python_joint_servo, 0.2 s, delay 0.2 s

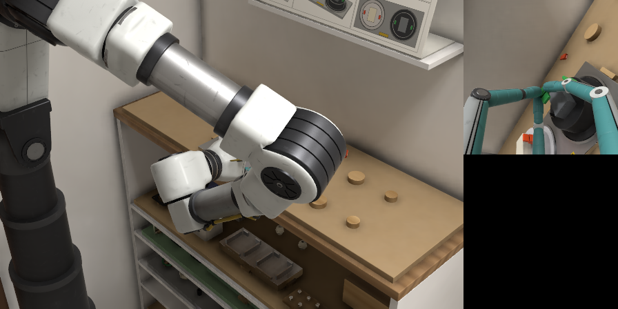R joints 44 61 -119 117 -60 -78 -51, 463 -204 960, 97 8 -23, -23 1 -97, 6, tips 0 -5 197, 12 4 199, -10 2 198. Torso joints 498. Base. Camera -375 -1000 1688, 56 63 -55, 74 -67 -2
arm.servo_j([0.774, 1.058, -2.083, 2.045, -1.046, -1.358, -0.892])
arm.gripper.move(0.006)
arm.move_thumb(0.000, -0.005, 0.197)
arm.move_index(0.012, 0.004, 0.199)
arm.move_middle(-0.010, 0.002, 0.198)
torso.move(0.498)
base.move(0.000, 0.000, 0.000)

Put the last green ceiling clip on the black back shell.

arm.servo_j([0.742, 1.077, -2.005, 2.153, -0.961, -1.372, -0.436])
arm.gripper.move(0.000)
arm.move_thumb(0.000, -0.005, 0.196)
arm.move_index(0.003, 0.002, 0.195)
arm.move_middle(-0.001, 0.000, 0.195)
